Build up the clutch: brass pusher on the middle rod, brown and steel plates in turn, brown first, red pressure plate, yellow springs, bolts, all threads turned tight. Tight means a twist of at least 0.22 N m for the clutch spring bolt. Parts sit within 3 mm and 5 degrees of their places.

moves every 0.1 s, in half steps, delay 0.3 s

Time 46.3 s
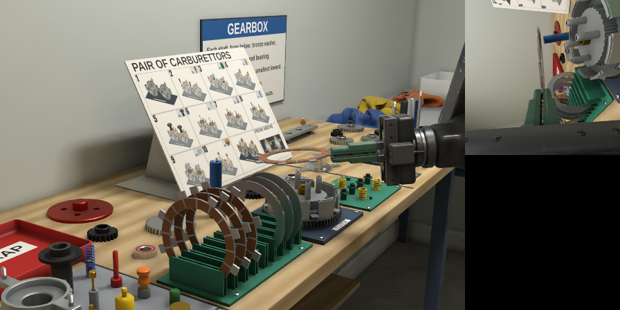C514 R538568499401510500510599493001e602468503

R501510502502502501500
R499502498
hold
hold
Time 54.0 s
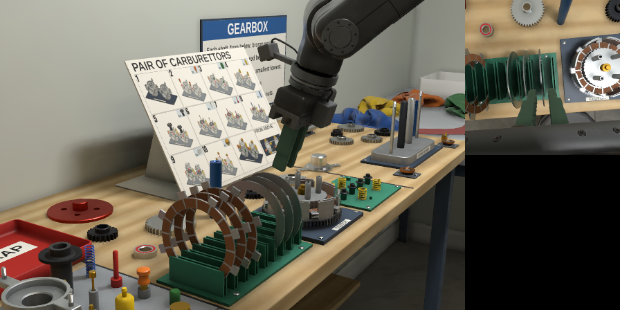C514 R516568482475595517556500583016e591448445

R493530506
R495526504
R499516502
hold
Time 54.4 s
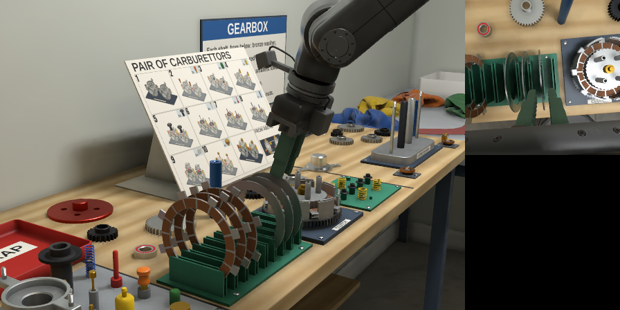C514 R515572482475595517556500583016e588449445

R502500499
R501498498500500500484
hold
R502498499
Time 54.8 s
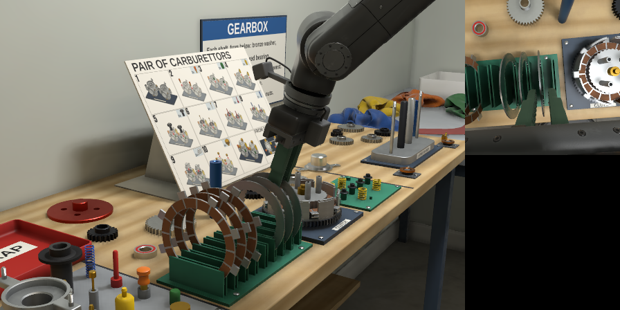C514 R514576483475595517556500583016e585451446

hold
hold
hold
hold
hold
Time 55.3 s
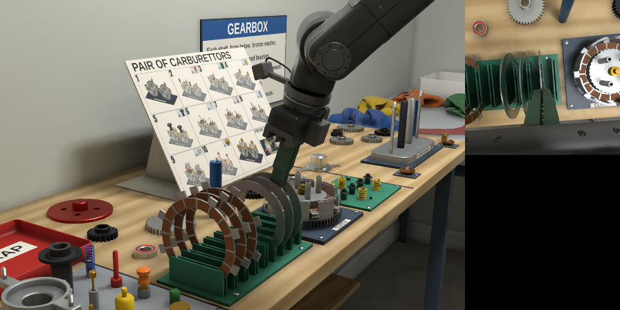C514 R514576483475595517556500583001e585451446

R502482499
R502464499
R502440501496502499500
R503426510491506496500
R505436526474514489500
R508458541456522484500
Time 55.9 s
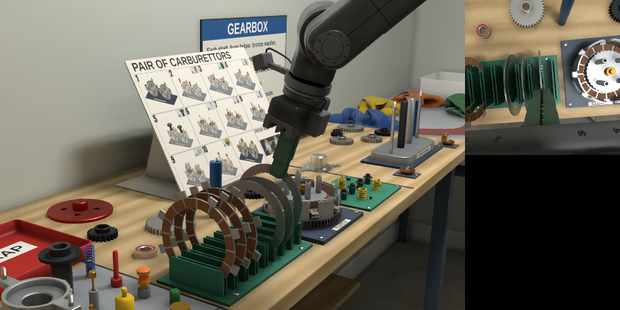C514 R514571483476596516556500583001e587450446

R513480554441528490500
R521492559437530499500
R527500559439530513500
R532506553445532524500
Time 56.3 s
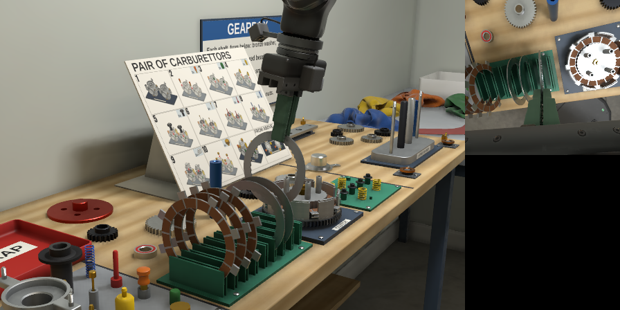C514 R515559490484599495566514573001e591448451

R538510545454534534500
R540512538463538540500
R540512530473540543500
R540512524482542545500
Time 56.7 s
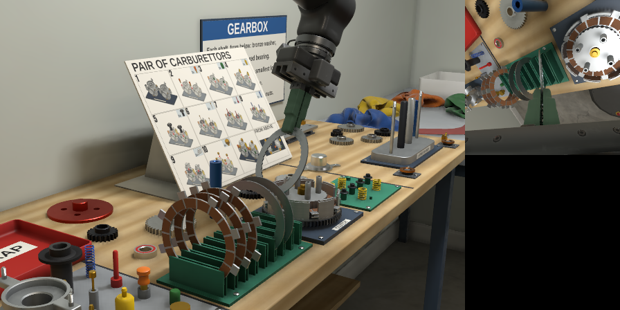C514 R520559501471588462576545547001e591453469

R538512516490546546500
R536510509498548544500
R531510506505550540500
R526512505510552537500
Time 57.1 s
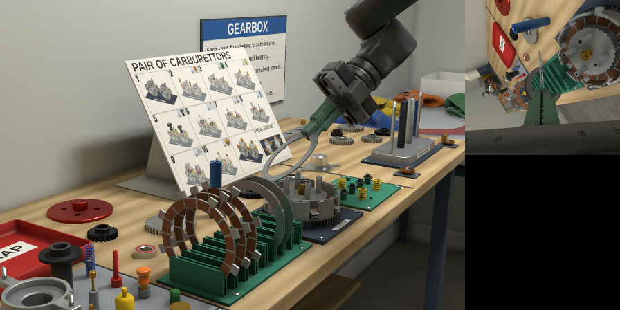C514 R528562508435563459565575512001e600454480

R525520507516552533500
R526528511516550529500
R521534515514534519500
R514534513509518508500
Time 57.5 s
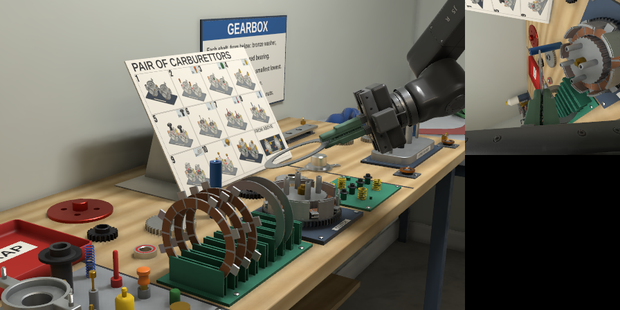C514 R536566510407536496537593494001e607454486

R505524505
R499512498
hold
hold
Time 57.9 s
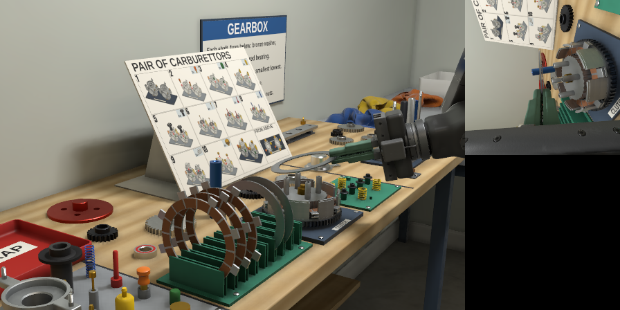C514 R540573513405525519525597495001e606464500

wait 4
R499500496
hold
hold
hold
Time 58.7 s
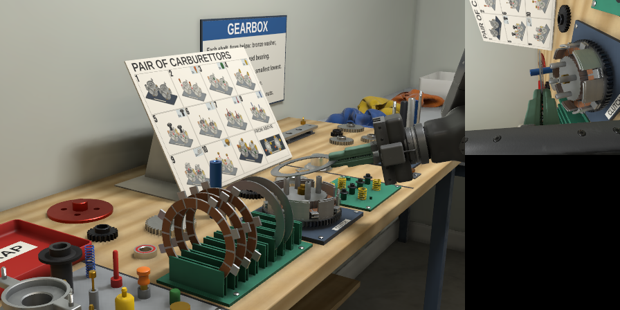C514 R540574513405525519525597495001e605465502

R499506498
R499516498
R498526499
R498532499501500502500
R499532498
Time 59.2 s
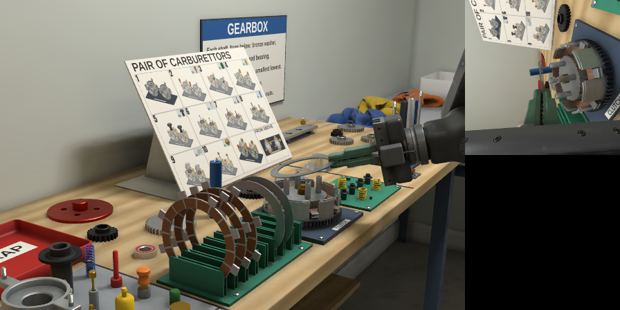C514 R539575513405525519525597495001e604466502

R501526498
R501520498
R501516498
R504510499
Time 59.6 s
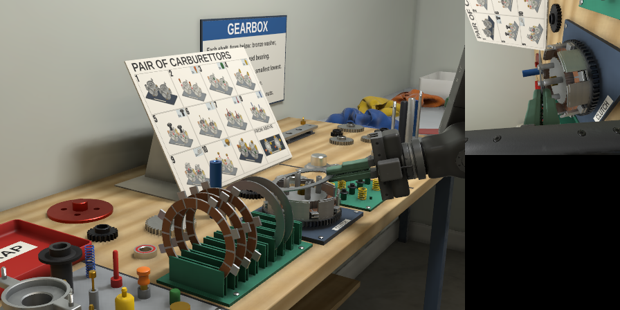C514 R539581513405525519524597495001e601473509

R504504499500500500510
R501500498500500500507
R501498498
hold
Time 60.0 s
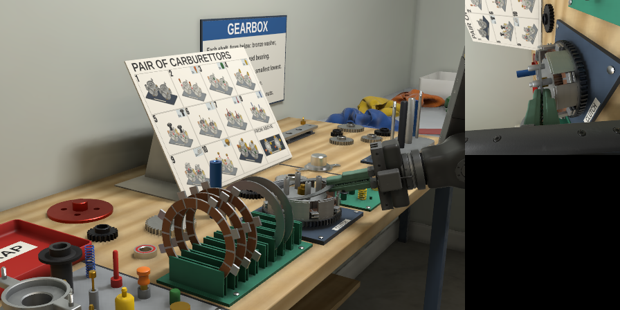C514 R539585513405525519524597495001e600477512

R504496499
R513496496
R525494493
R531492491
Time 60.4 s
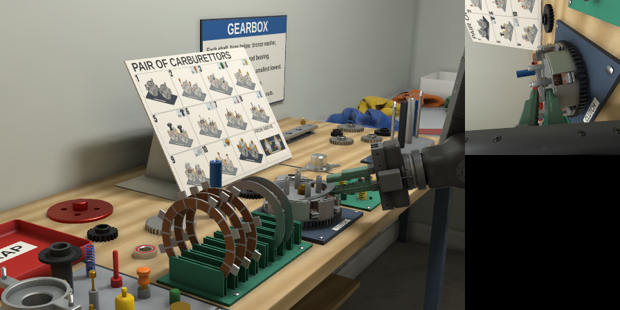C514 R539585513405524519524597495010e600477512

R527492492
R515496496
hold
hold
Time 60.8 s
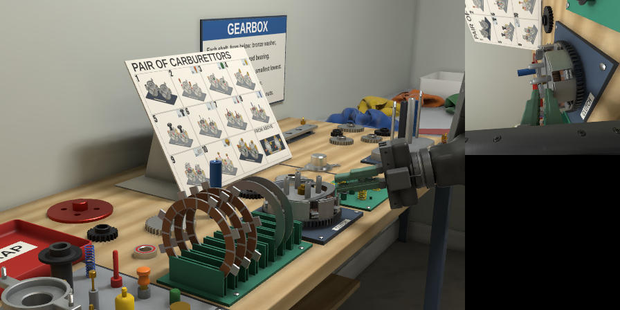C514 R544584512405525519524597495007e604476513

hold
R499498498
hold
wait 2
R499484496
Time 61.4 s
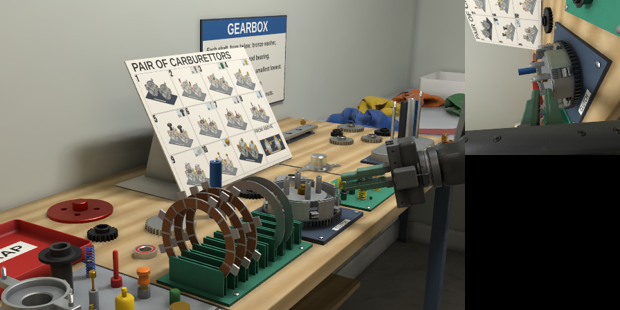C514 R545584511405525519524597495007e605476513

R495468491498494499500
R485456475495478495500
R471456458490462493509
R461464444487448491500
R459476435484438488500
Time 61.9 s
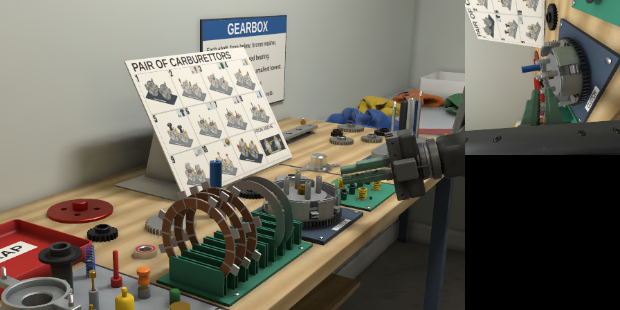C514 R545579510404526515525597495007e606472509

R457480431485434484500
R459480430486434481500
R459480430493438475500
R459482430501442468500
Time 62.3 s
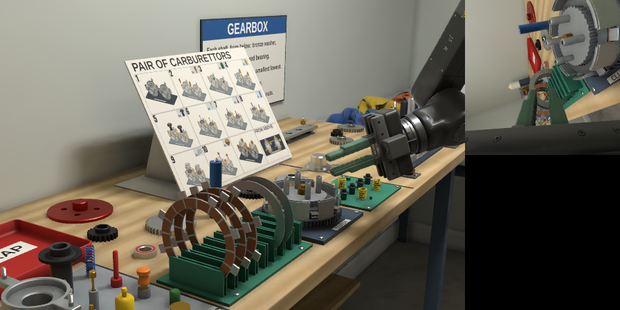C514 R536572498409532473534594497016e603462496

R459482430512446463500
R460484434520448461500
R459482437526452459500
R460482439530456460500
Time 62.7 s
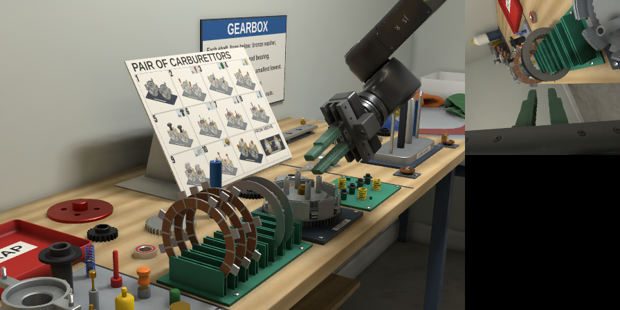C514 R527568483439547436551585514016e593459484

R456482442538464466500
R453480445546472472500
R449480446557480482500
R447480446564486490500
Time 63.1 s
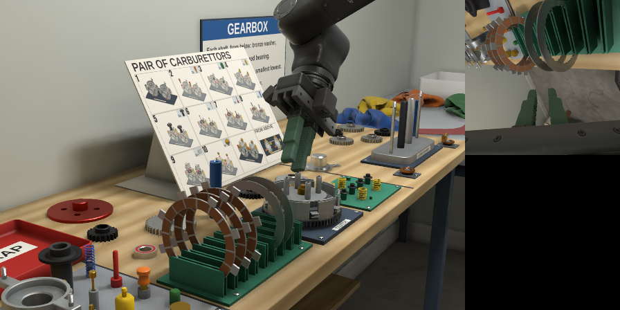C514 R518565470481573435562560550016e584457468

R446480449565488496500
R448482457562490499500
R462498469544494500500
R480514483525498501500
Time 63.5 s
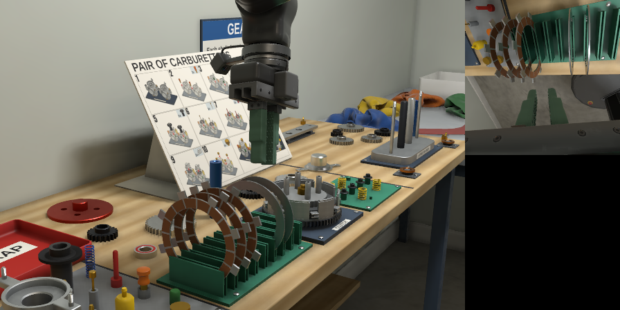C514 R506560458499596471559524577016e580454449

R493516496513500501500
R500510500
hold
hold
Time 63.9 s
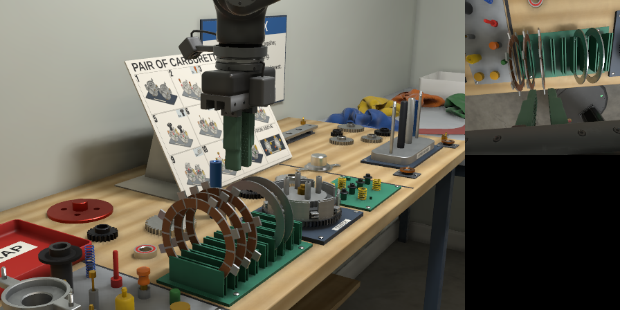C514 R498561452500600499556501583016e577455437

R502500499
hold
hold
hold
R504498501
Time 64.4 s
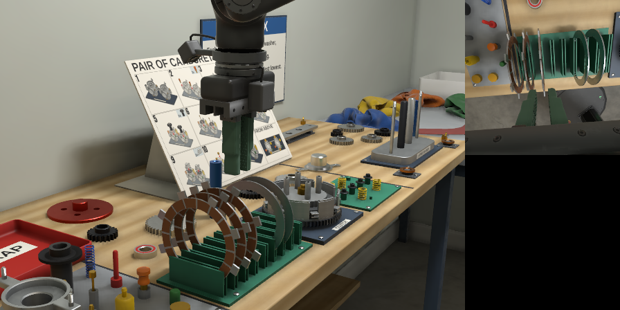C514 R498562453500600500556500583016e577456436

hold
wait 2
R502506501
R502514501
R504524499
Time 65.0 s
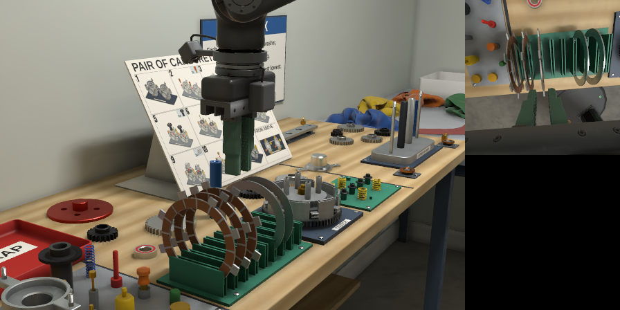C514 R499562453500600500556500583016e577456436

R504530499
R504526499
R502518501
hold
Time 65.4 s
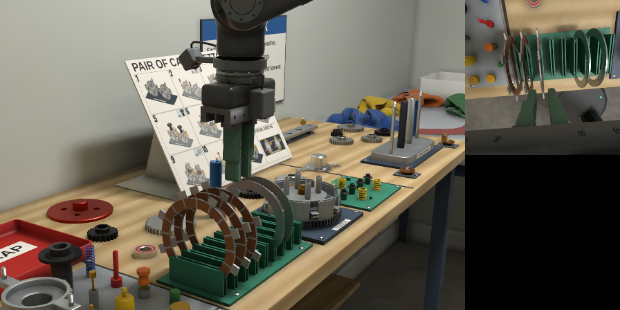C514 R499565453500600500556500583016e575456436

hold
R502498499500500500484
hold
hold
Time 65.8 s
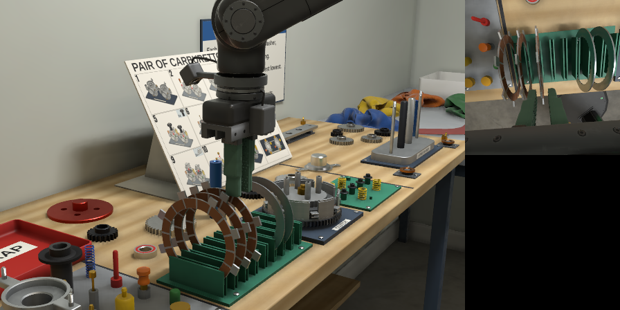C514 R499570453500600500556500583016e573458437

hold
hold
hold
R502482499
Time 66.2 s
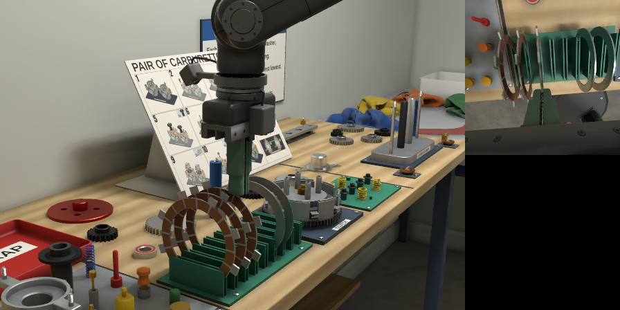C514 R499570453500600500556500583002e573458437

R502460499
R502434499498500501500
R503418503496500501500
R507422517485502498500
R511440532469504494500
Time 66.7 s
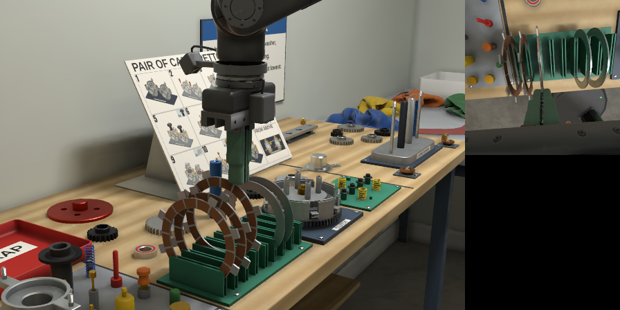C514 R499566453500600500556500583001e575457436

R512466551452506493500
R516484562441508492500
R521496567439510497500
R527500565439514505500
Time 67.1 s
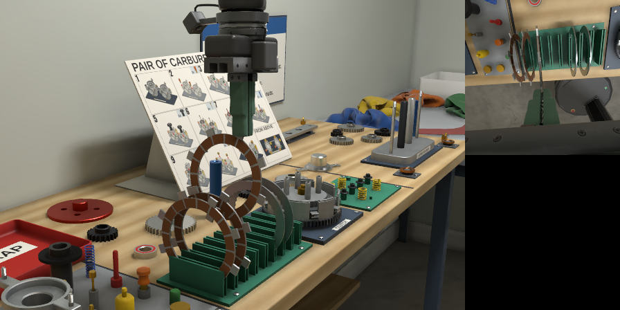C514 R500549458502599484558512581001e580453441

R535504559444520514500
R540510553448524521500
R544514546452530530500
R544518539458536535500
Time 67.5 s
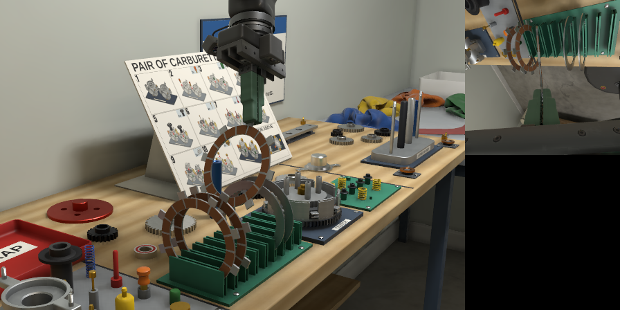C514 R505549472498581442564546562001e577458459

R546516529467540537500
R543516521475544536500
R541516511484548538500
R539514506492552538500
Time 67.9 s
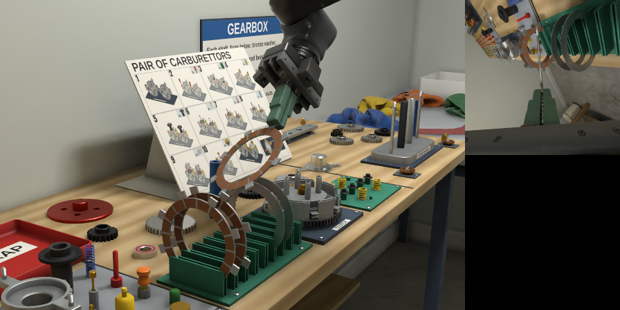C514 R514552482466553423560576525001e584460475

R536514502498554536500
R535518505501556533500
R535524515504556530500
R539528526507554525500
